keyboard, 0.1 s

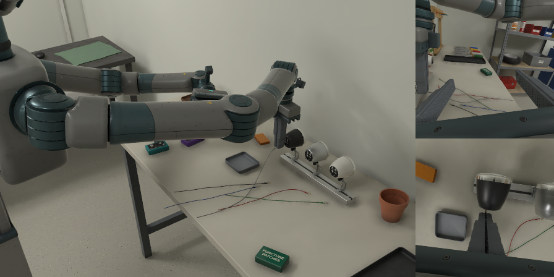R 181 805 1316, -4 100 6, 52 8 -85, 2. L 1 712 1329, 29 14 -94, -90 -30 -33, 128. Camera 912, -4 50 86, 100 7 0

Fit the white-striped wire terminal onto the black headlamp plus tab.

R> x2
